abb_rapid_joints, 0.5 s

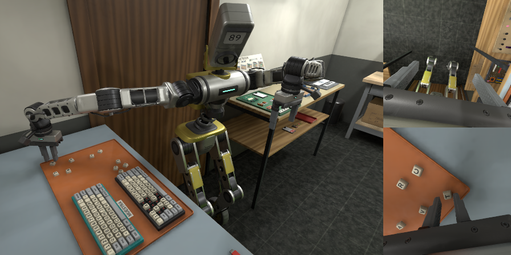R joints 151 82 55 52 68 75 -99, -125 -736 38, 0 0 -100, -56 -83 0, 25. L joints 111 16 -84 91 -69 101 -102, 399 14 243, 0 0 -100, 0 -100 0, 110. Torso joints 379. Base. Camera 822 -720 619, -71 52 -47, 57 82 4
T_ROB_R: MoveAbsJ [150.9,81.5,54.8,51.9,67.9,75.2,-99.4], vmax, fine, tool0;
T_ROB_R: g_MoveTo 25.0;
T_ROB_L: MoveAbsJ [110.8,16.0,-83.6,90.8,-69.5,101.2,-101.8], vmax, fine, tool0;
T_ROB_L: g_MoveTo 110.0;
Set_torso [379.1];
Set_base [0.0,0.0,0.0];

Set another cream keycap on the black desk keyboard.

T_ROB_R: MoveAbsJ [151.4,83.1,56.8,51.1,66.9,72.6,-98.9], vmax, fine, tool0;
Set_base [0.2,0.0,0.0];
